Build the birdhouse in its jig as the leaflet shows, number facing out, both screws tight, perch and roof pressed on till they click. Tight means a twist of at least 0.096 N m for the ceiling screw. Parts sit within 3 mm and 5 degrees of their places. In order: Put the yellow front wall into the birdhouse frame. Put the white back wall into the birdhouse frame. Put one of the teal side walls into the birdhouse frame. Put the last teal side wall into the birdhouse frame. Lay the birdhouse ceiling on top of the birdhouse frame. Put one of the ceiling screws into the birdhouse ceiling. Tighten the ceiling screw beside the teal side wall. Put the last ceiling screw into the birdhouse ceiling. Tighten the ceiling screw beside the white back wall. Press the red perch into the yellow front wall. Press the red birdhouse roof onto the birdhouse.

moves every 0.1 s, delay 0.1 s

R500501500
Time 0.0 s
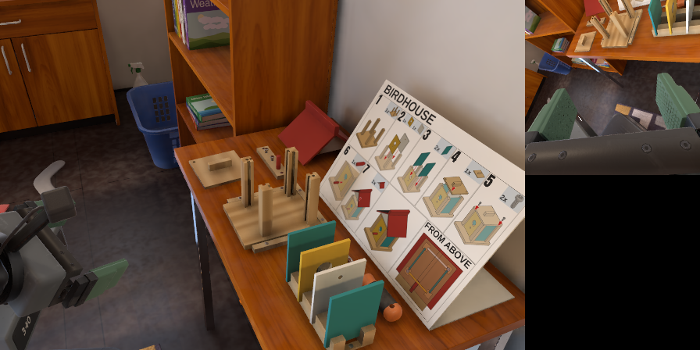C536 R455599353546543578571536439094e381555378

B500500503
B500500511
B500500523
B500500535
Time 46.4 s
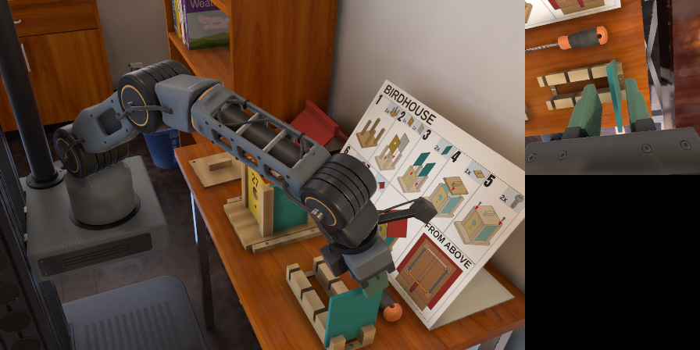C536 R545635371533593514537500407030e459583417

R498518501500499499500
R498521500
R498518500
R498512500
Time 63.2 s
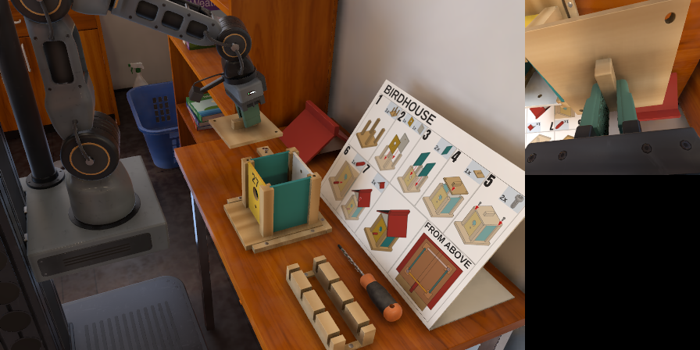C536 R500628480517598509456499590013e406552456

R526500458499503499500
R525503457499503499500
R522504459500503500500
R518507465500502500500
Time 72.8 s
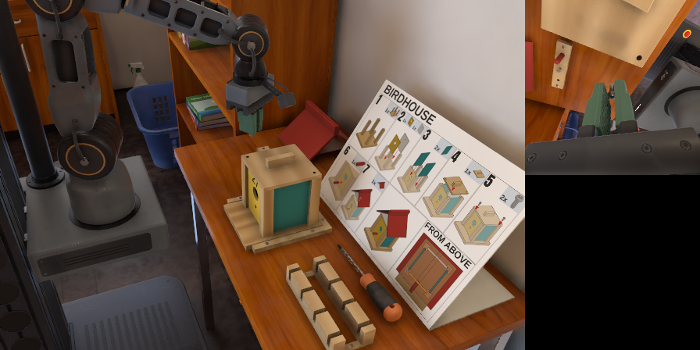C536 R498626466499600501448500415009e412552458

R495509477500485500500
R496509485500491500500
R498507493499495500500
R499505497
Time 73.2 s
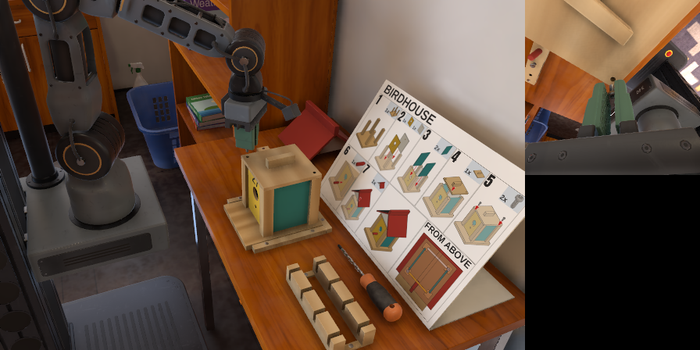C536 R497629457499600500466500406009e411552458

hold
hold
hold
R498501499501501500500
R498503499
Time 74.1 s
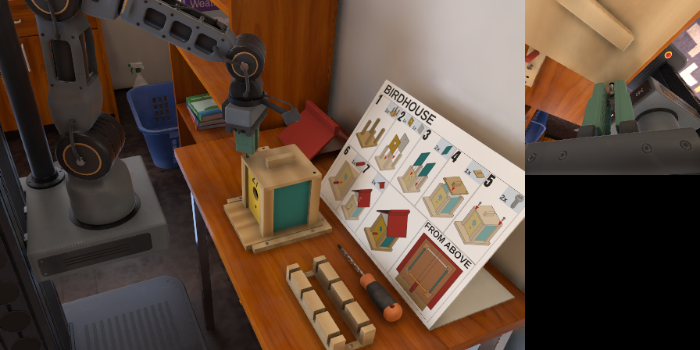C536 R497631457499600500466500406009e412552458

R498504499
R499504499
R499503499
R499503499
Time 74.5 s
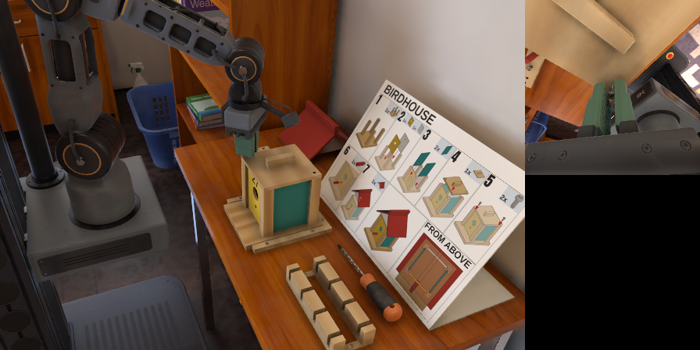C536 R497633457500600501466501406009e413552458

R498503499
R499504499
R499503499
R498503499
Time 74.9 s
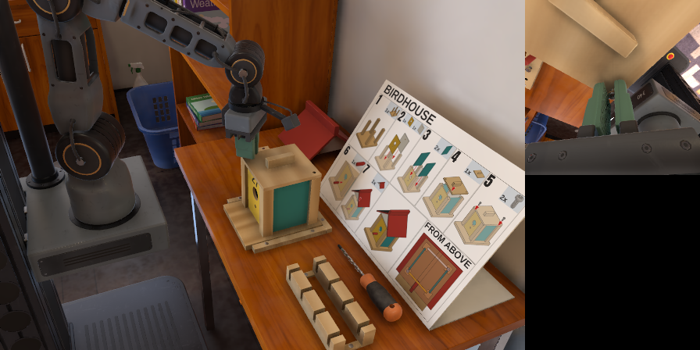C536 R497634457500600501466501406009e413552458

hold
hold
R499503499500514500500
R499503499500529500500
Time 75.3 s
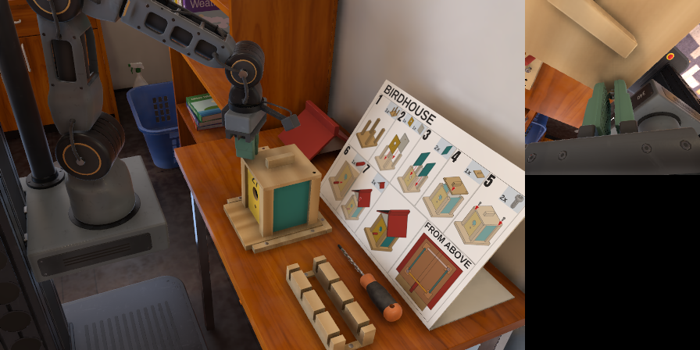C536 R497634457500600501459501409009e413552458

R499503499500540501500
R499503499500549501500
R499503499500552500500
R499503499500553500500
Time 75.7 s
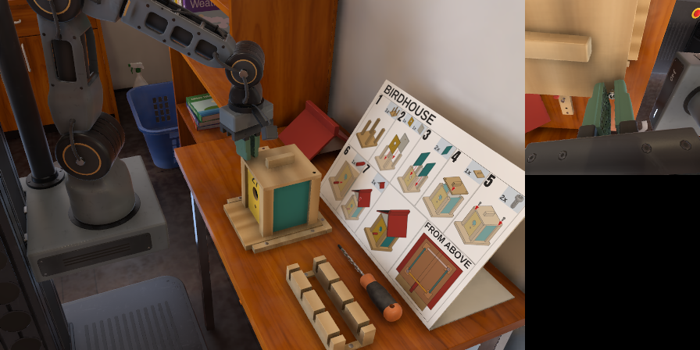C536 R497634457500600501410500456009e413552458

R499502499500553501500
R499502499500554501500
R499502499500554500500
R499502499500553500500
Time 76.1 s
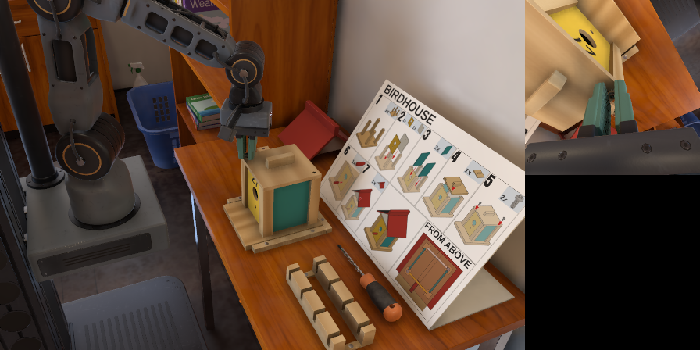C536 R497634457500600500403500525009e413552458

R499502499500553500500
R499502499500553500500
R499502498501554500500
R499502498501554500500
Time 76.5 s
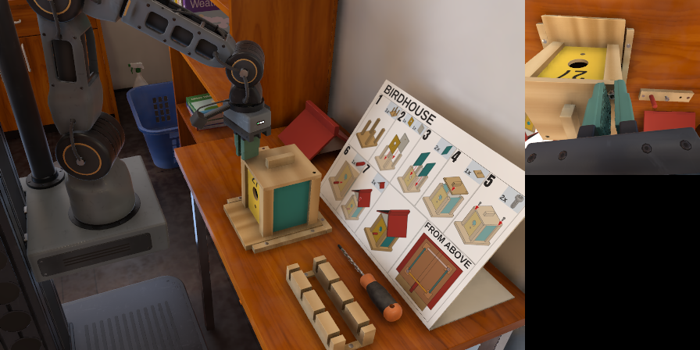C536 R497634457500600500450500587009e413552458

R499502499500554501500
R498502499500553501500
R498502499500553500500
R498502499500553500500
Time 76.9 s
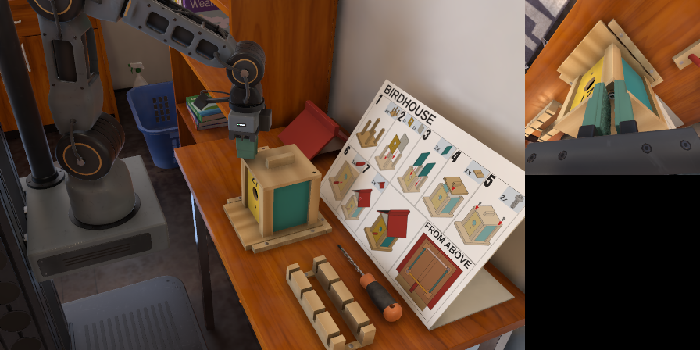C536 R497634457499600500528500596009e413552458

R499502499500553500500
R499501499500553500500
R499501499500553500500
R498501499501554500500
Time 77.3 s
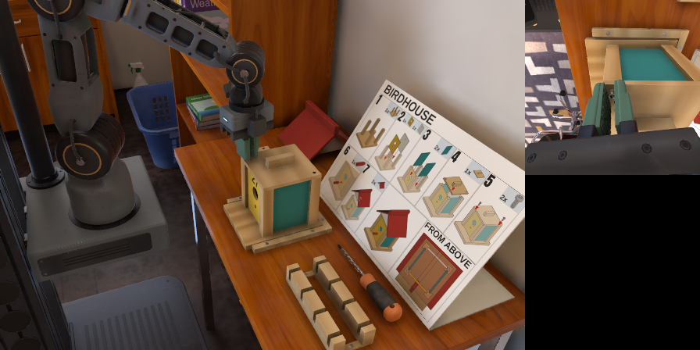C536 R497634457499600500589501546009e413552458

R498501499501553500500
R499501499500553501500
R499501499500553501500
R499501499500553500500
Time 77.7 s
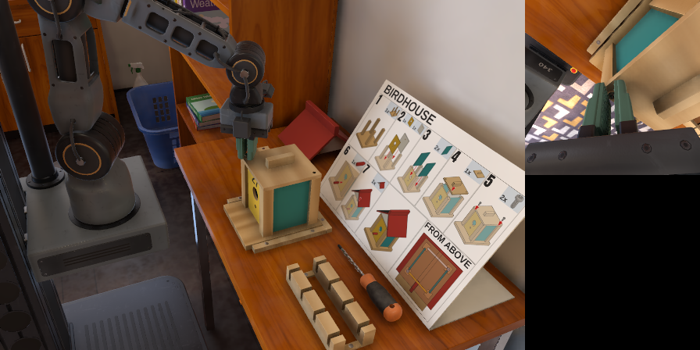C536 R497635457499600501591501459009e414552458

R499501499500553500500
R499501499500551500500
R499501499500543500500
R498501499500534500510
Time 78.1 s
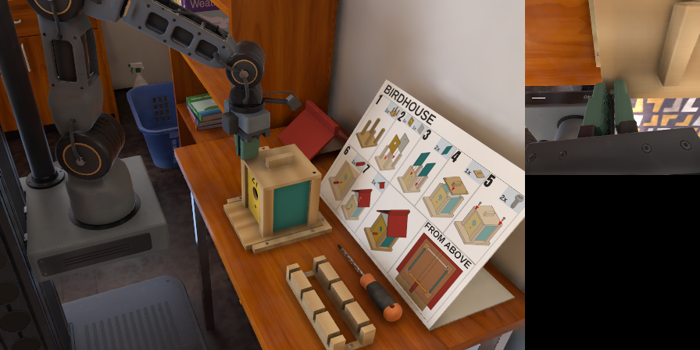C536 R497635457499600501545501411009e413552458

R498501499500519500508
hold
hold
R499500498500498500500
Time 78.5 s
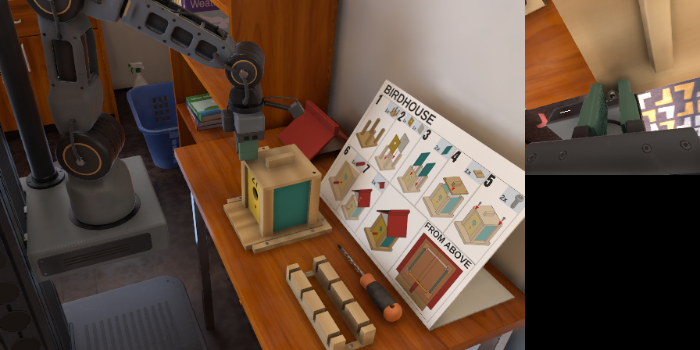C536 R497635457499600501523501403017e413552458

R499500498500487500500
R499500499501473500500
R499500499501460500500
R499500499500451500500
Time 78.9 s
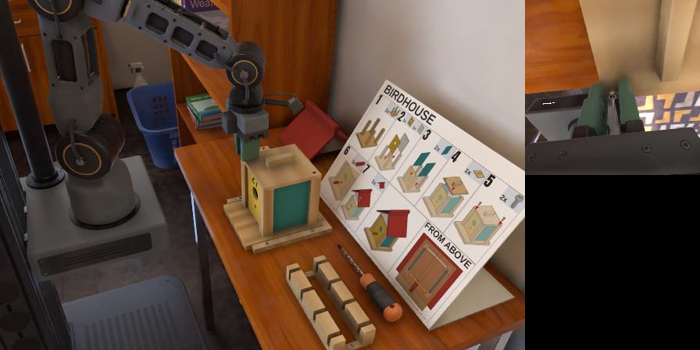C536 R497635457499600501549501413017e413552458

R498501499500448499500
R498501499500448499500
R498500498500447500500
R499500499500447500500
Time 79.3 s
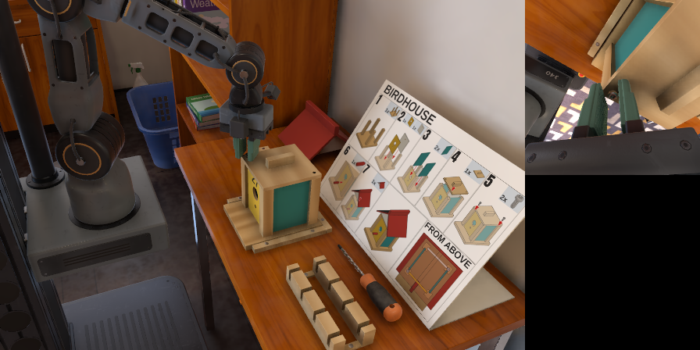C536 R497635457499600500597501474017e413552458

R499500499501448500500
R498500499500448500500
R499501498500447499500
R499501499500447499500
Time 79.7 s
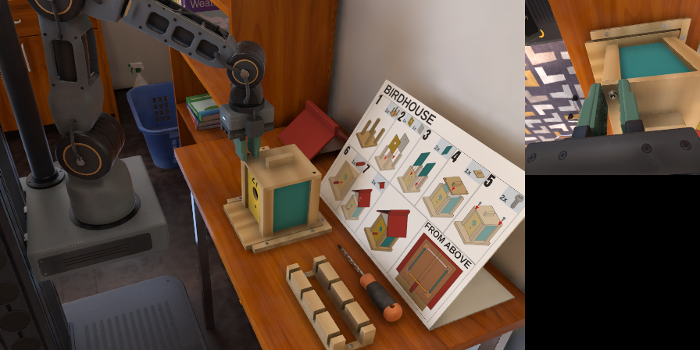C536 R497635457499600500586501551017e414552458

R498500499500447500500
R498500499500448500500
R499500499500448500500
R499500499500448500500
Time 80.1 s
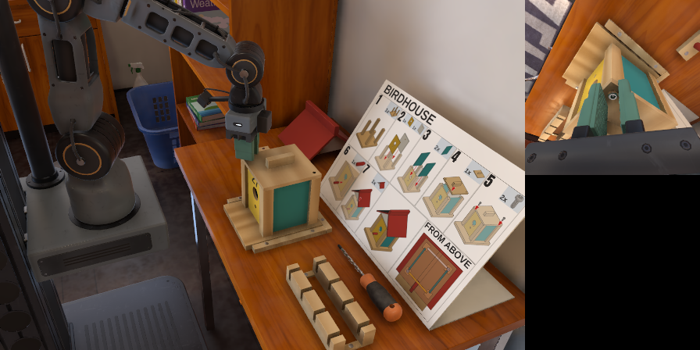C536 R497635457499600500522500597017e413552458

R499500499500447500500
R498501498501447500500
R498501499501448500500
R499500499500448499500
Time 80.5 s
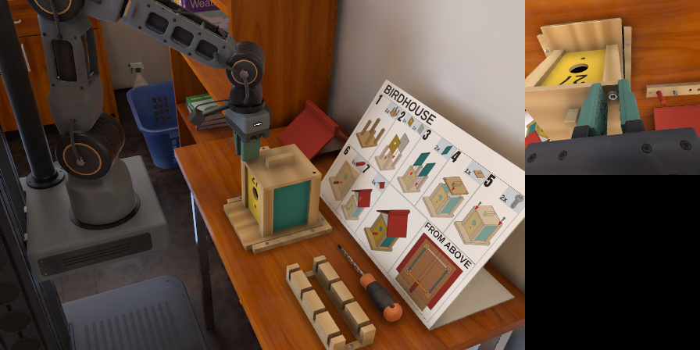C536 R497635457499600500445499583017e413552458

R499500499500448499500
R498500499500448500500
R498500499500447500500
R499500499500447499500
